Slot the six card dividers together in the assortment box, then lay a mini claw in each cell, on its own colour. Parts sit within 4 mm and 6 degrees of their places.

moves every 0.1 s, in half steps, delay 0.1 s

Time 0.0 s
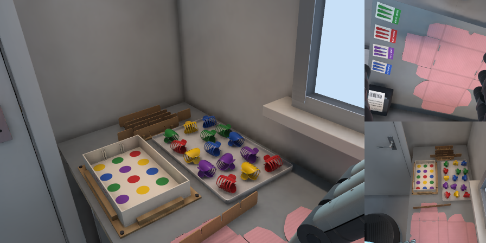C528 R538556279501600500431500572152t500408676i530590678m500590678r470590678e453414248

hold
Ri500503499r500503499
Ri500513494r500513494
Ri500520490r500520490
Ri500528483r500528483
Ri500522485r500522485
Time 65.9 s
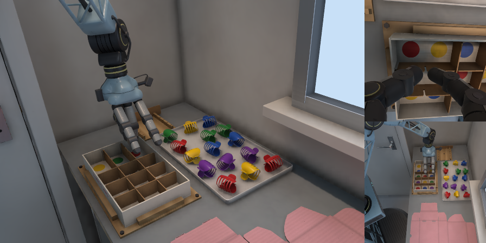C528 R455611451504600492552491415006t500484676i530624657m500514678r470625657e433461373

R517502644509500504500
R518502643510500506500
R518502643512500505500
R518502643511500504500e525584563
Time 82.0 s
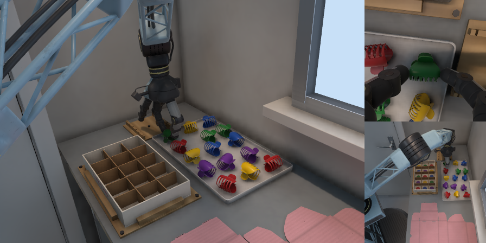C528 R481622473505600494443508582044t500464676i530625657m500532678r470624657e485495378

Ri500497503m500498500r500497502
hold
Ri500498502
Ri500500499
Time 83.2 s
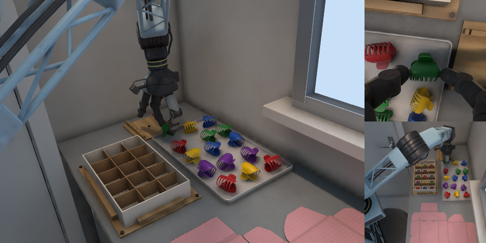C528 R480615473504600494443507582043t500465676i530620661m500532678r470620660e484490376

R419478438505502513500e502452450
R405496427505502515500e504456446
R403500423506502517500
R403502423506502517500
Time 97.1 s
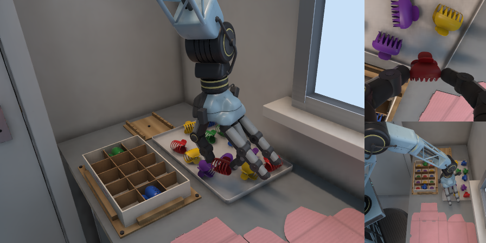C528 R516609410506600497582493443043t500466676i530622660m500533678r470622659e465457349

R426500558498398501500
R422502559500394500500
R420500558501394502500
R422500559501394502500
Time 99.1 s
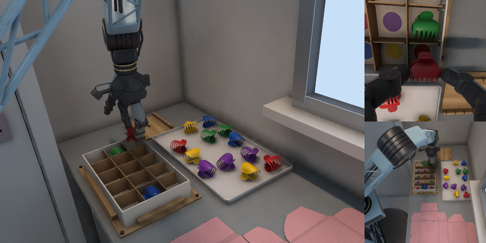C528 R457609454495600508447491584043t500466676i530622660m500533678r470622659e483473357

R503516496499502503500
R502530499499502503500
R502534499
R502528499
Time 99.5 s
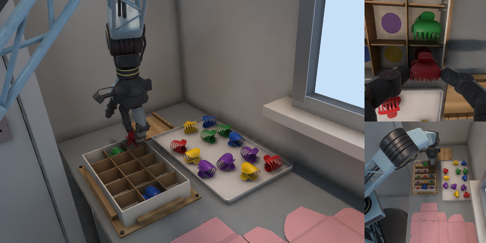C528 R457613454493599507448490585043t500466676i530622660m500533678r470622659e484475358

R499514498
hold
hold
Rt500501500
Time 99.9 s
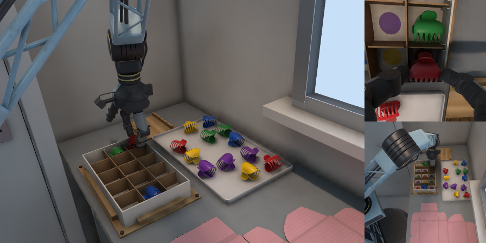C528 R457616454493599508448490585043t500466676i530622660m500532678r470622659e485477360

R500500500m500499500
Rt500499500m500501500
hold
Rt500499500m500502500
R500498500t500498500
R500490500t500496500m500504500
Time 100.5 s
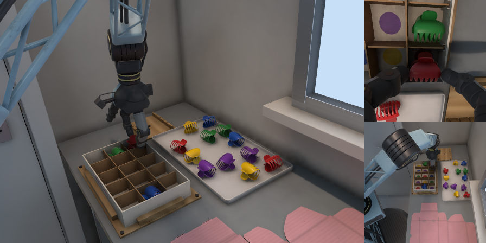C528 R457616454493599507448490585045t500465676i530622660m500533678r470622659e485477360

R505480497500508500500t500493500i500501499m500507500r500501499
R529478490497532499500t500490500i500502498m500510500r500502498
R556482483496558497500t500490500m500509500e483470479
R580490476495584498500t500493500i500503497r500503497
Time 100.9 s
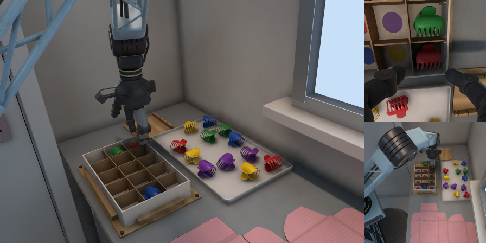C528 R461612453494600507461491592060t500458676i530622660m500541678r470622660e483474358

R595496470495600498500
R600500467492608497500i500504496r500504496
R600500467492608497500e478484500
R599502470493606499500i500505496e489494501
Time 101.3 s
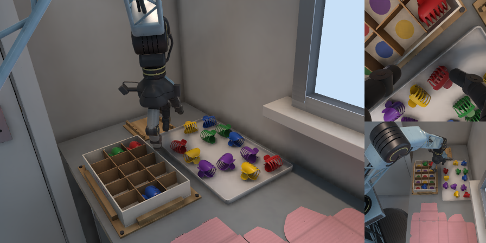C528 R481612447500600505532495595069t500453676i530621660m500545678r470621660e478468355

R595506470494600501500r500505496e496502504
R570510478496574500500i500503497e499506507
R542510486497544499500r500503497
R518508495497520499500
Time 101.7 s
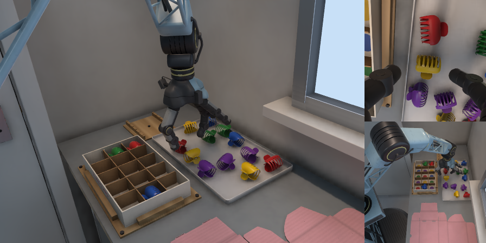C528 R498613441500600501581499558069t500453676i530625657m500545678r470625657e477468355

R506504499
hold
hold
R499526498502500499500t500502500m500499501
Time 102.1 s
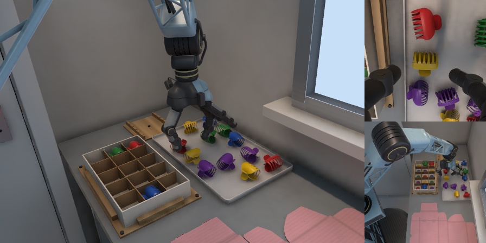C528 R499614441500600500584500554069t500453676i530625657m500545678r470625656e477469356

R502550499t500505500m500495501
R502548499
R503524501500500500500t500505500m500495500
R501508497t500505500m500495500
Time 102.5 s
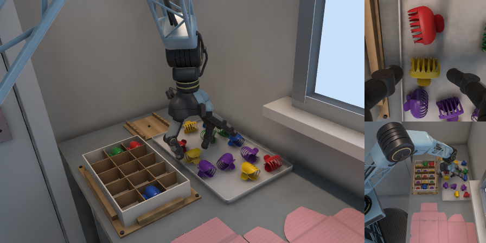C528 R500621441501600501584499554062t500456676i530625657m500541678r470625656e479472359

Rt500505500m500494500
Rt500505500m500495500
Rt500505500m500494500
Rt500505500m500494500
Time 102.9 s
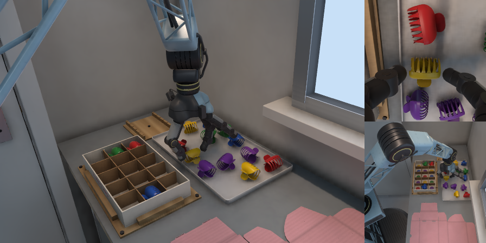C528 R500622441501600501585499553051t500461676i530625657m500535678r470625656e479473360

Rt500505500m500494500
Rt500505500m500494500
Rt500501500i500499501m500498499r500499501
Ri500497502r500497503
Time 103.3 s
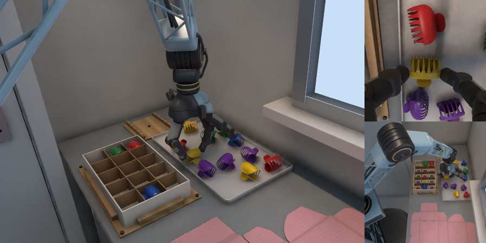C528 R500622441501600501584499553043t500465676i530625657m500531679r470625656e479472360

R500496500i500497503r500496503
R500476500i500497503r500496503
R496452497500504500500
R484434486500522500500
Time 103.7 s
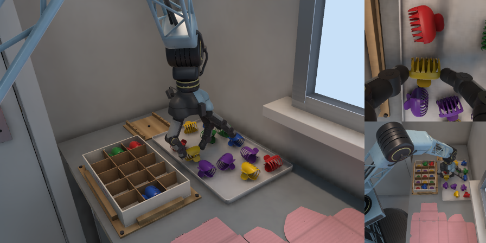C528 R500619441501600501585499553043t500464676i530622659m500531678r470621660e479472359

R469432471500544500500i500500499
R452454455499566498500e436446472
R438482444497582499500i500499500
R433500438498592501500
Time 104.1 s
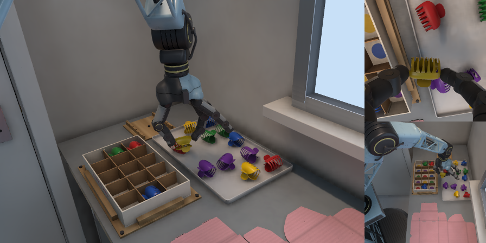C528 R492608434501600501598499520043t500464676i530621660m500531678r470620660e469461353

R433500438500594500500
R434500437500592500500
R434500439498590501500
R434502439498590501500
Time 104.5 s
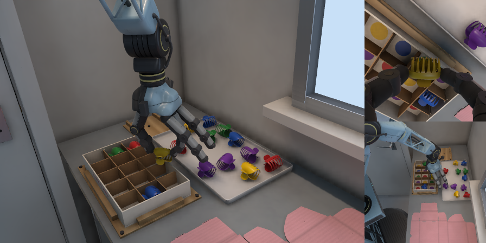C528 R478608421501600501589500454043t500464676i530620660m500531678r470620660e453453350

R443502446497580499500e450476485
R458506461497558499500
R478506478498534501500
R491504491
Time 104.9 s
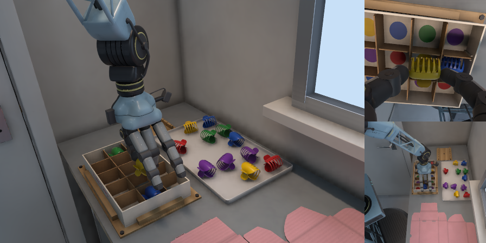C528 R468609411501600500555499417043t500464676i530620660m500531678r470620660e443448347

R497500499500502500500
hold
R500500500
R500498500500500500500
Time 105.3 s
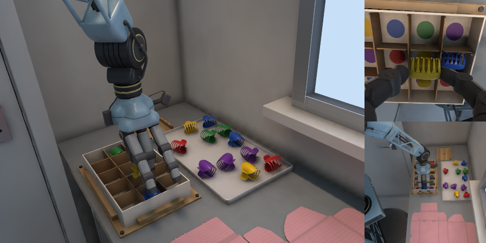C528 R467609410500600500553499415043t500464676i530620660m500531678r470620660e442447347

R499498498504502498500
R499508498506504499500
R499522498508504498500
R501534497506504499500
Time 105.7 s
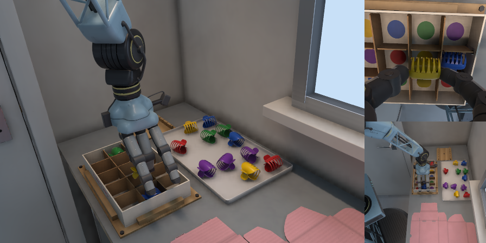C528 R467610410501600502551502414043t500464676i530620660m500531678r470620660e441447346

R499534498
R499524498
R500512500502500499500
hold
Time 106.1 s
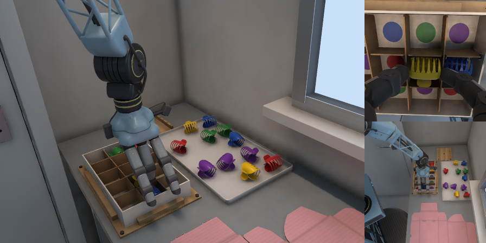C528 R467616410501600505550503413043t500464676i530620660m500531678r470620660e443449350

hold
hold
hold
R500498500
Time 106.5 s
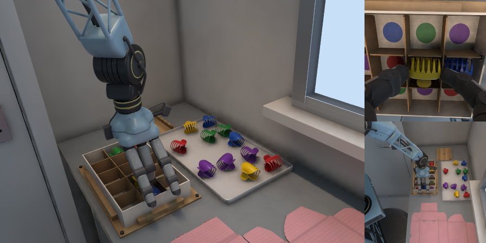C528 R467616410502600505550504414043t500464676i530620660m500531678r470620660e443449350

Rm500499500
R500498500t500499500m500501500
hold
Rt500499500m500501500
R500498500t500498500m500501500
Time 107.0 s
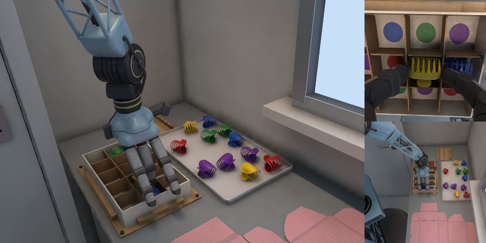C528 R467616410502600505550504414045t500464676i530620660m500532678r470620660e443449349

R501488502t500497500m500502500
R506478508t500494500i500501499m500506500r500501499
R528478533497498499500t500492500i500503498m500509500r500502498
R549484562496496500500t500491500m500511500r500503498
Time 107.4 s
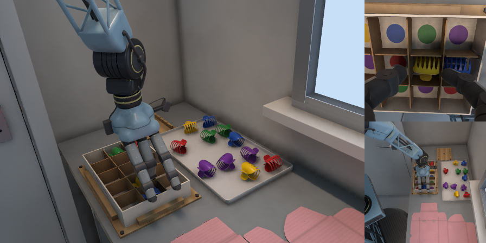C528 R468613411502600505550504414052t500460676i530620660m500536678r470621660e442448348

R571494592494494501500i500503498r500503498e540536549
R582498604496492500500e551548562
R588500612495492498500i500501499e552556568
R588500612495492498500
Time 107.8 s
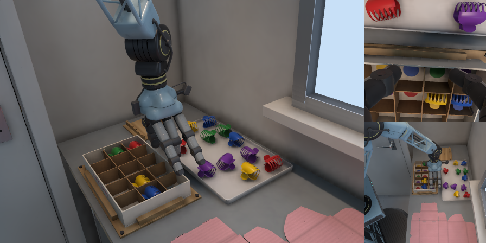C528 R483611430502600501554500416068t500453676i530624657m500545678r470624657e449455357

R587502611495492498500
R587502611496492497500
R586504609496492497500
R581506603496494497500e545582562
